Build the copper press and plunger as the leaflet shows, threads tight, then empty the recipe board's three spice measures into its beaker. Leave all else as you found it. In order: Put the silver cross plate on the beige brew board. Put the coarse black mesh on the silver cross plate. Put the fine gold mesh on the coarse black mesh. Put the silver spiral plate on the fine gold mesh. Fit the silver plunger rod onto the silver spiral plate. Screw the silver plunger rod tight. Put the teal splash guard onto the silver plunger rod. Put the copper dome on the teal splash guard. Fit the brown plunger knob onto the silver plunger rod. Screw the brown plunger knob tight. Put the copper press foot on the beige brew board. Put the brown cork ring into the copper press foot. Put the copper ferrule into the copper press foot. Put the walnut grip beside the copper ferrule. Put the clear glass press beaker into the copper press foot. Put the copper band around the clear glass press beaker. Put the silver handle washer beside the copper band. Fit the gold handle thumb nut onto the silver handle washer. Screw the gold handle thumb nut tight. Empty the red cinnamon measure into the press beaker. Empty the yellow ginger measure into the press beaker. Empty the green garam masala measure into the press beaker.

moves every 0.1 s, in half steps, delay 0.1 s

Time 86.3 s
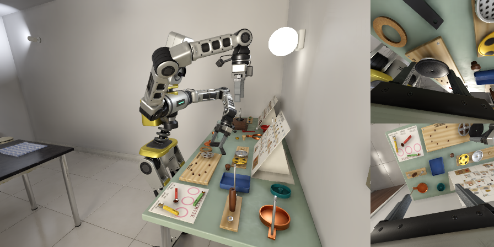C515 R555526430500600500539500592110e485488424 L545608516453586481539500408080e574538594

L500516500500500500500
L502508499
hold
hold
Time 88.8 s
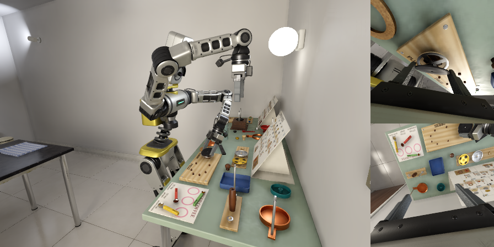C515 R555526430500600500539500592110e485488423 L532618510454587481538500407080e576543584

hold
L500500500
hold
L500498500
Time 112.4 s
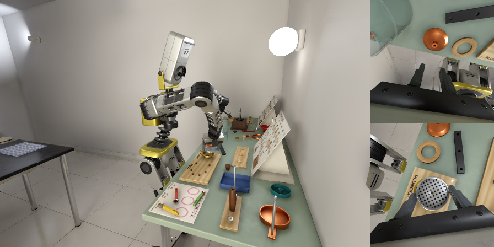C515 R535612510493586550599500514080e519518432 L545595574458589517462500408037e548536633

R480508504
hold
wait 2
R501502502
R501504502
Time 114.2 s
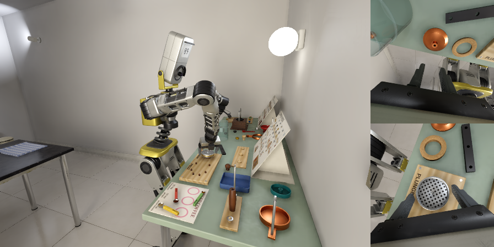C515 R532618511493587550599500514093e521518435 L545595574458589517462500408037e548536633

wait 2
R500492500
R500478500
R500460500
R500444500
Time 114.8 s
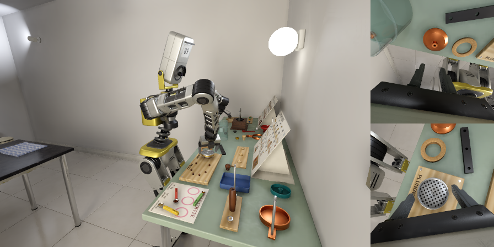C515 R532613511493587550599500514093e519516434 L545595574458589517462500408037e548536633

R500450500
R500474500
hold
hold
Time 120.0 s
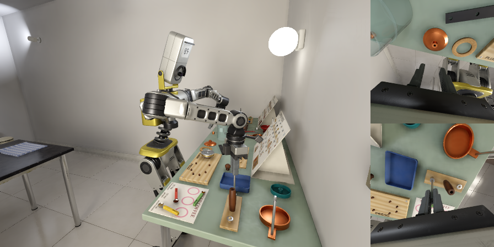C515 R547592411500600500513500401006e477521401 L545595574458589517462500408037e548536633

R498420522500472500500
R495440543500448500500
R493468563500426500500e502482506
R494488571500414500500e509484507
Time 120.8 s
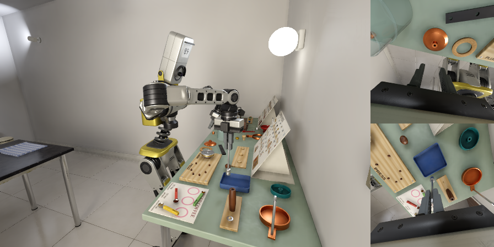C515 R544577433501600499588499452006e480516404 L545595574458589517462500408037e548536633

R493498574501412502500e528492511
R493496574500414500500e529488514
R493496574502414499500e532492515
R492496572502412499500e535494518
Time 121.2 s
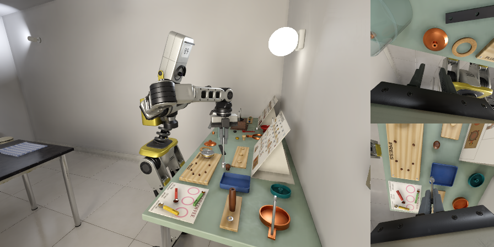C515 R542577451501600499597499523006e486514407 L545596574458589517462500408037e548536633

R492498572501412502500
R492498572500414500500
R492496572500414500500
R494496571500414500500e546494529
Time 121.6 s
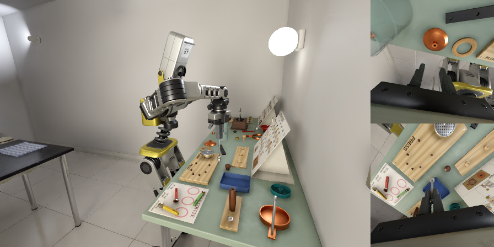C515 R541576465501600500570500572006e495513411 L545595574458589517462500408037e548536633

R493498574500412500500e547494533
R493498574500412500500e548498535
R492496572501414502500e550502538
R492496572501414502500e548502541
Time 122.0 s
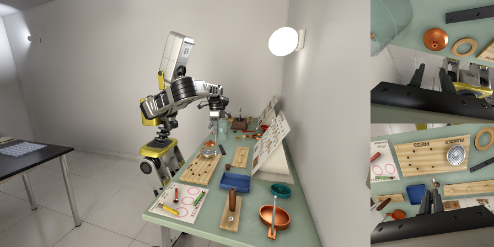C515 R539575482500600500504500600006e505513419 L545595574458589517462500408037e548536633

R494496571500414500500e548502546
R492498572500412500500e547504548
R492498572500412500500e546508551
R494506571500414500500e545512553
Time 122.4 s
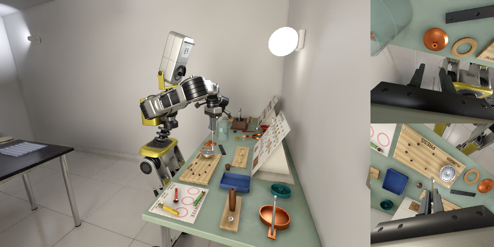C515 R537575496500600500449500586006e516514430 L545596574458589517462500408037e548536633

R493514565500422500500e541516550
R495524543500450500500e528518532
R498530518502480499500e514518514
R501526502e504514500
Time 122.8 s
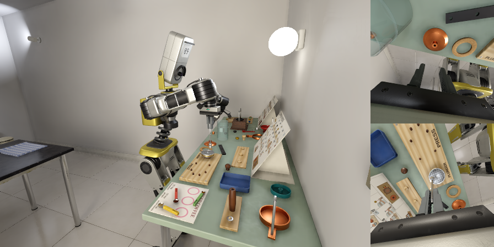C515 R536579507500600499416500554006e522517437 L545596574458589517462500408037e548536633

R500516500e502508499
R500508500500500500500e500502500
hold
hold
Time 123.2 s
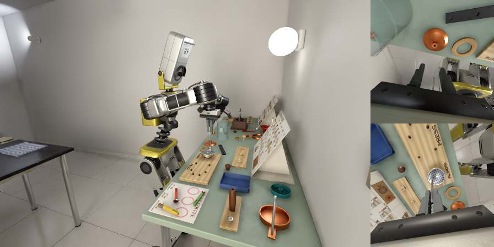C515 R536582508500600500416500554006e522518437 L545596574458589517462500408037e548536633

hold
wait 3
R490500508500490500500
R481502516500480500500
R481506516498480501500
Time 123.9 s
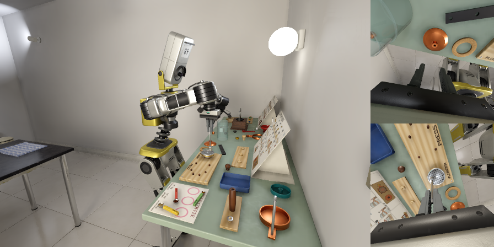C515 R535582509500600500413500550006e523518438 L545595574458589517462500408037e548536633

R485510512498486501500
R493508505501492502500
R496502501
hold
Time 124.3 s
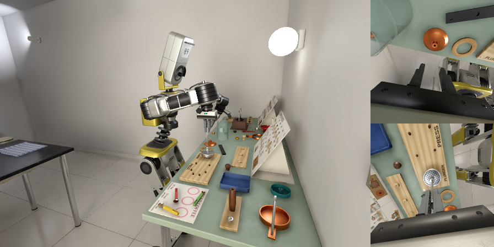C515 R532584511500600500409500541006e524519440 L545595574458589517462500408037e548536633

hold
R501502502
R503506501499502498500
R502512499
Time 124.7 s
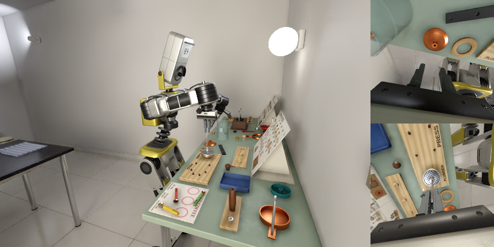C515 R532584511500600500409500542006e524520440 L545595574458589517462500408037e548536633

R500516500
hold
hold
hold
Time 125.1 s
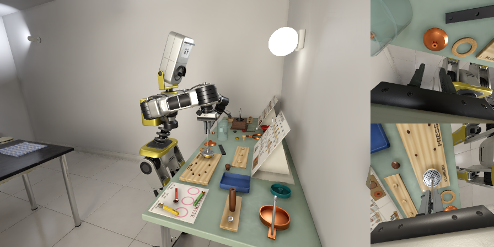C515 R532586511500600500409500542006e524521440 L545595574458589517462500408037e548536633

R499502498500548500500
R499502498500596500500
R500502500500614500500e497480503
R500500500500616500500
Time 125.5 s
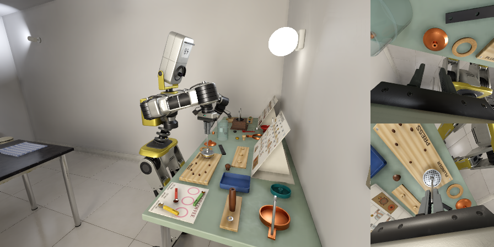C515 R532586511500600500445500583006e524518440 L545595574458589517462500408037e548536633

R500500500500618500500
R500500500500618500500e495480504
R500500500500616500500
R500500500500616500500e492470507
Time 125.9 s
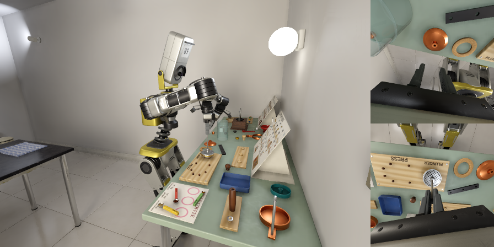C515 R532586511500600500528500596006e523514441 L545596574458589517462500408037e548536633

R500500500500616500500
R500500500502618499500
R500500500502618499500
R500500500502616499500e491472510
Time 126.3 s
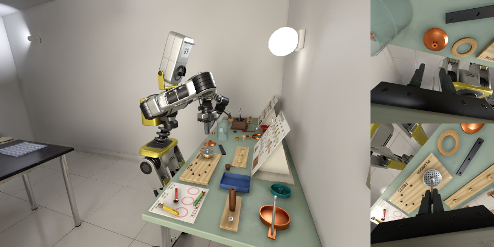C515 R532586510500600500591500541006e521508443 L545595574458589517462500408037e548536633

R500500500500616500500
R500500500500616500500
R500500500500616500500e488466518
R498500501499618498500
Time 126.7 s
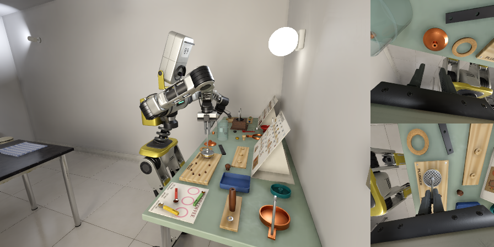C515 R532586510500600500591500458006e519502446 L545595574458589517462500408037e548536633

R498500501499618498500
R500500500500616500500
R500500500500616500500e483464528
R500500500500618500500
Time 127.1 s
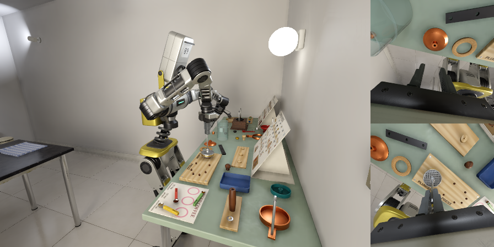C515 R532586510500600500516500401006e516494451 L545596574458589517462500408037e548536633

R500500500499618498500
R500500500500616500500
R501500502500616500500
R501500502498616501500
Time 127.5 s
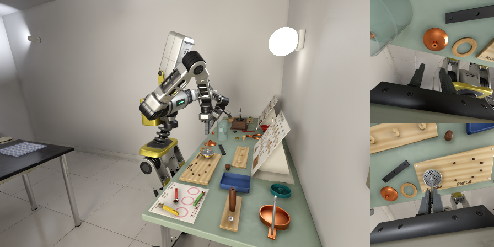C515 R532586511500600500436500424006e512487458 L545595574458589517462500408037e548536633

R501500502500616500500
R500500500499608498500
R500500500499570498500
hold
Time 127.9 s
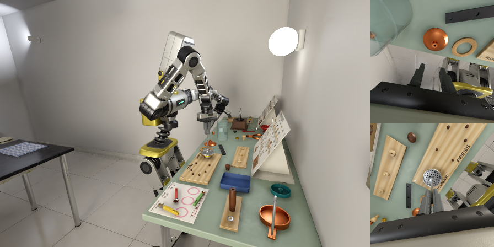C515 R532586511500600500403500475006e507481466 L545595574458589517462500408037e548536633

hold
hold
R502500499500500500514
hold
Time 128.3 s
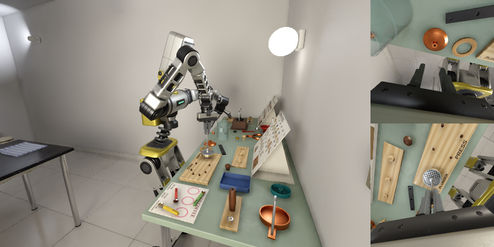C515 R532586511500600500403500476021e507481466 L545595574458589517462500408037e548536633

hold
hold
R498500501500474500500
R497500499500426500500
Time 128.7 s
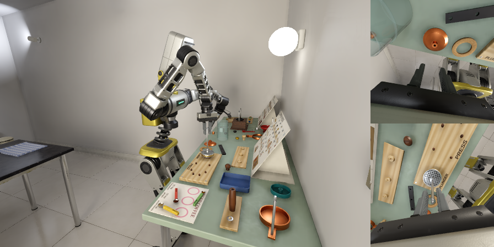C515 R532586511500600500405500470020e507481465 L545595574458589517462500408037e548536633

R499500498500394500500
R500500500500382500500
R500500500500382500500
R500500500500382500500
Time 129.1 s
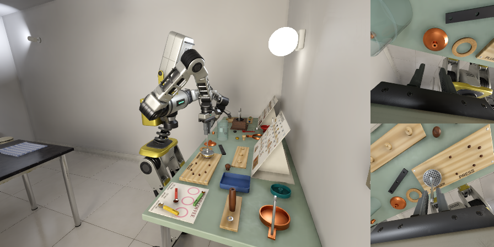C515 R532586511500600500458500409020e513488456 L545595574458589517462500408037e548536633

R500500500500382500500e519534471
R500500500500380500500
R500500500500380500500
R500500500500382500500
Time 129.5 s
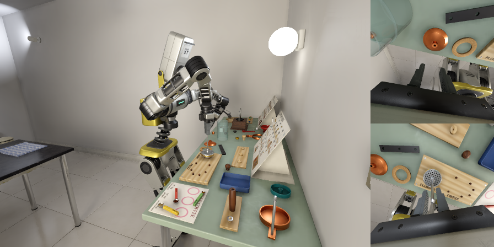C515 R532586511500600500543500410020e517496449 L545595574458589517462500408037e548536633

R502500499500382500500
R502500499500380500500e512530482
R500502500500380500500
R500502500500382500500
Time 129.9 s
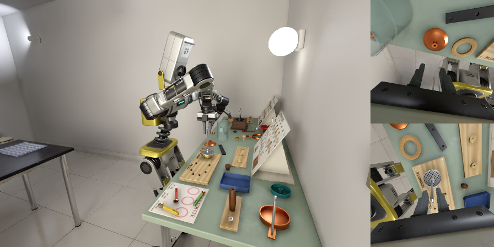C515 R532586511500600500597500476020e520503445 L545595574458589517462500408037e548536633

R500500500500382500500
R500500500500382500500e508526488
R500500500500380500500
R500500500500380500500
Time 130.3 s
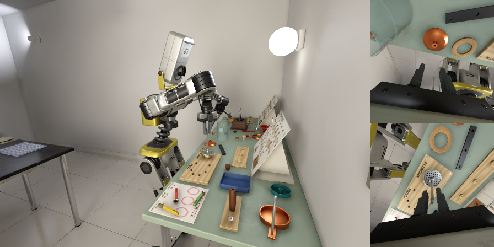C515 R532586510500600500573500568020e522510442 L545595574458589517462500408037e548536633

R500500500500382500500
R500500500500382500500e505520496
R501500502500380500500
R501500502500380500500
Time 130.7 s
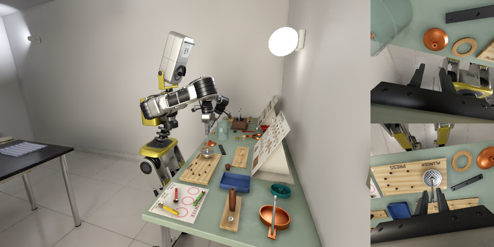C515 R532586511500600500506500600020e523515441 L545596574458589517462500408037e548536633

R500500500500380500500
R500500500498382501500e504514500
R500500500500408500500
R500500500500454500500
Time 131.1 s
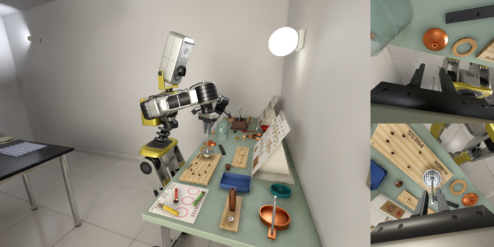C515 R533586511500600500432500573020e524519440 L545596574458589517462500408037e548536633

R500502500500486500480
hold
hold
hold
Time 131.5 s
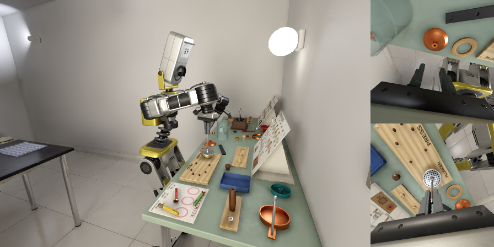C515 R533586511500600500427500569006e524520440 L545595574458589517462500408037e548536633

R500500500500528500500
R500500500500574500500
R500500500500606500500
R500500500500616500500e495476504
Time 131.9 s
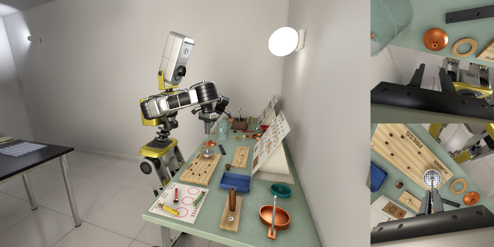C515 R533587511500600500465500594006e524518440 L545595574458589517462500408037e548536633

R500500500500618500500
R500500500500618500500
R500500500500618500500
R499500498500620500500e492474507
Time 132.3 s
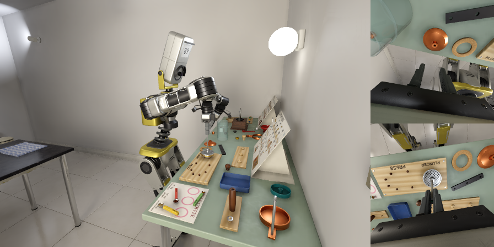C515 R533587511500600500549500587006e523513441 L545595574458589517462500408037e548536633

R497500499500620500500
R498500501499618498500
R500500500500618500500e490468513
R500500500500618500500
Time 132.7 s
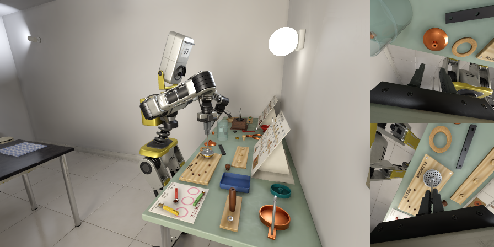C515 R532587510500600500598500518006e521507444 L545595574458589517462500408037e548536633

R500500500500618500500
R500500500499618498500
R500500500500620500500
R500500500500620500500e485462523
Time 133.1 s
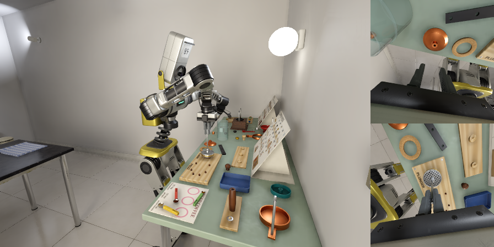C515 R532587510500600500569500427006e519501446 L545595574458589517462500408037e548536633

R500500500500618500500
R498500501500618500500
R498500501498618501500
R501500502498618501500
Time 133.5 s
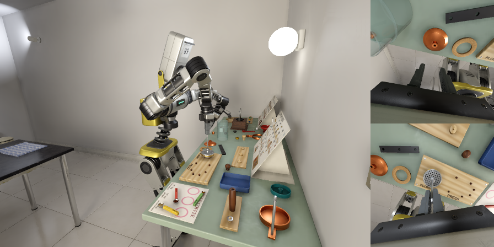C515 R532587511500600500500500400006e515493452 L545595574458589517462500408037e548536633

R501500502500618500500
R500500500500618500500e474460543
R500500500500618500500
R500500500500618500500
